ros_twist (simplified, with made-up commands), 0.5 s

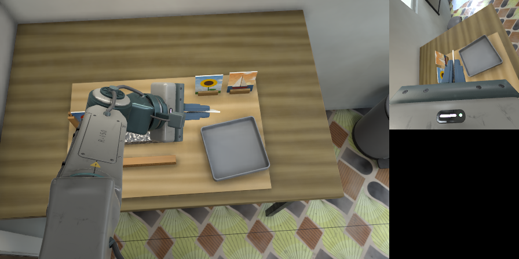R 562 -195 223, 25 -75 -62, -88 8 -46, 3. Base. Camera 257 -158 893, 37 -2 -93, -6 -100 0

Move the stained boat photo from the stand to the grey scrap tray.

twist: {linear: {x: -0.044, y: -0.156, z: -0.141}, angular: {x: 0.11, y: -0.50, z: -0.06}}
gripper: {position: 0.004}
cmd_vel: {linear: {x: 0.000, y: 0.000}, angular: {z: 0.000}}
